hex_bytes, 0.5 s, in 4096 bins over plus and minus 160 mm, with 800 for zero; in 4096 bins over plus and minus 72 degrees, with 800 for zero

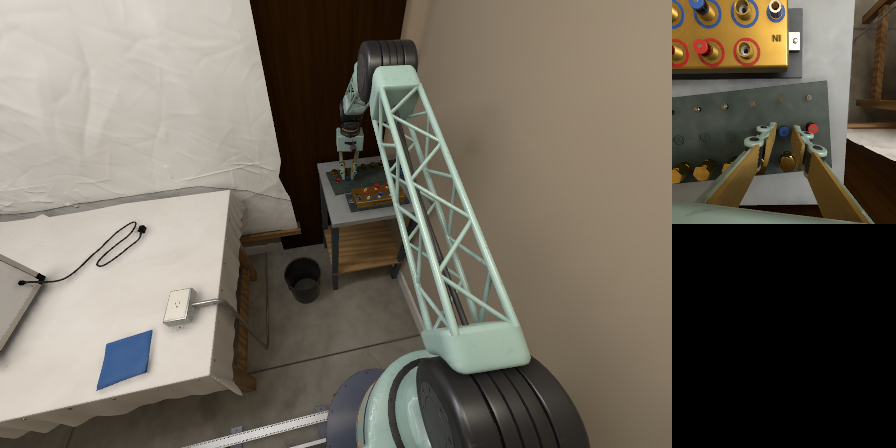R 63 812 1020, 0 100 0, -100 0 -5, 31. Camera 859, 0 77 64, 100 0 0

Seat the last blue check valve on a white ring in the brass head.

7FE801822800800800ED1
